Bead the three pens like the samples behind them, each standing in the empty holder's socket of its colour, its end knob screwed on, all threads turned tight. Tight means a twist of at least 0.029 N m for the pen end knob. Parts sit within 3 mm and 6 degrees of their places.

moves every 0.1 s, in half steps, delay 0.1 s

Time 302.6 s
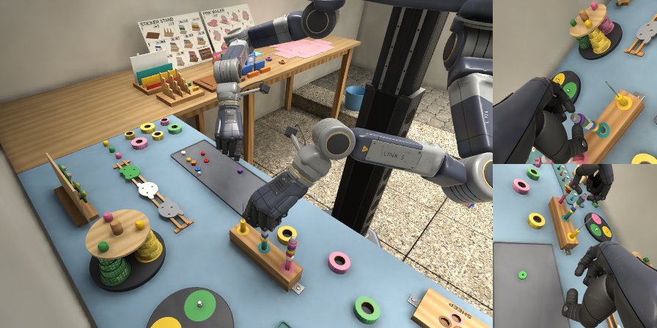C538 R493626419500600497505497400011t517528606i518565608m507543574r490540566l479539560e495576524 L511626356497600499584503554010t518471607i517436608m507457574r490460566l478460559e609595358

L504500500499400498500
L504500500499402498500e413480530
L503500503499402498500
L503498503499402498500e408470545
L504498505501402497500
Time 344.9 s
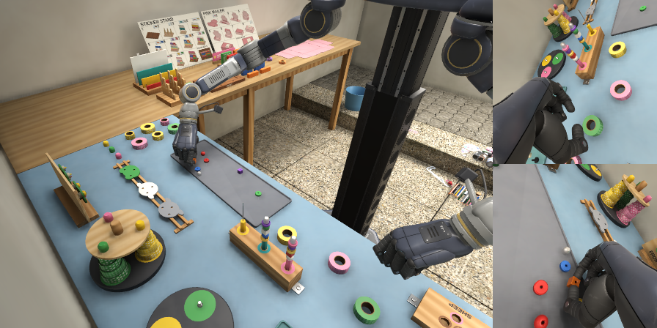C538 R454655451500600497489498401003t518533606i518559608m507544568r491540561l479540555e507587532 L573626329498600500599502488011t518471606i517435608m507456574r490460566l478461560e666584360

R535458433500520500500e481478497
R543464421500520500500m500501499r499501499e475478487
R546466418498520501500e470480476
R548464417498522501500e470486465
R546464418500522500500
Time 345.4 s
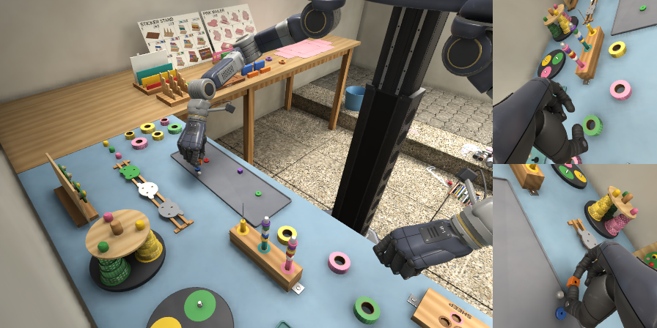C538 R464644431499600498472497404003t518533606i519559608m507544566r490542559l478541554e500582527 L573626329498600500599502488011t518471606i517435608m507456574r490460566l478461560e666584360

R546466418499522498500
R545466416497524499500
R546464418498524501500
R544464419500522500500e476504417
R544466419500522500500e476498408
